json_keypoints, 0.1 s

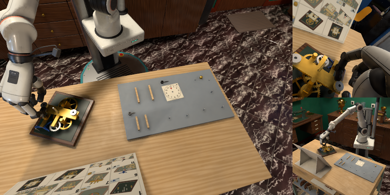R 422 -467 68, 2 0 -100, 67 -74 1, 2, tips 7 49 154, 40 82 157, 9 63 108, -14 57 97, -30 56 86. Base. Camera 870 -300 661, -38 30 -87, 55 83 5
{"arm": {"points": [419.8, -466.2, 187.7, 414.7, -458.5, 67.6, 429.2, -474.6, 67.9], "thumb": [6.9, 49.3, 154.4], "index": [40.4, 81.5, 156.9], "middle": [8.8, 63.1, 107.7], "ring": [-14.2, 57.2, 96.7], "little": [-30.3, 55.9, 86.3]}, "base": [0.0, 0.0, 0.000]}

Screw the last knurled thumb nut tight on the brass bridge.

{"arm": {"points": [420.9, -464.8, 186.2, 415.6, -457.7, 66.1, 429.1, -472.4, 66.3], "thumb": [12.8, 54.3, 154.4], "index": [37.3, 76.7, 155.6], "middle": [8.8, 63.1, 106.9], "ring": [-14.2, 57.2, 96.1], "little": [-30.1, 56.0, 86.4]}, "base": [0.1, 0.0, 0.000]}
